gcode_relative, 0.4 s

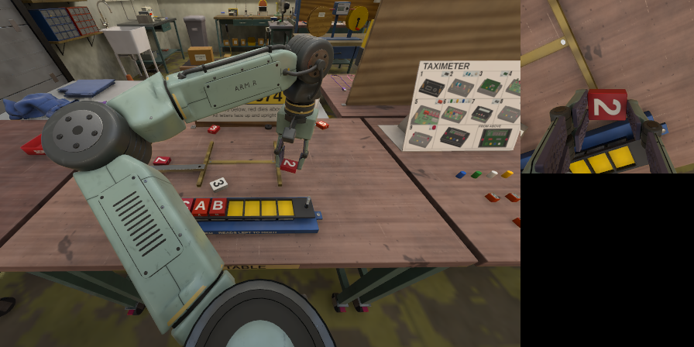R 618 -85 92, 1 1 -100, -37 -93 -1, 45. Base. Head 0 45. Camera 238 0 420, 71 0 -71, 0 -100 0

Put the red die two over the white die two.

G91 G1 X-51.1 Y60.5 Z-0.7 A0.1 B-0.3 C39.3 S35.3
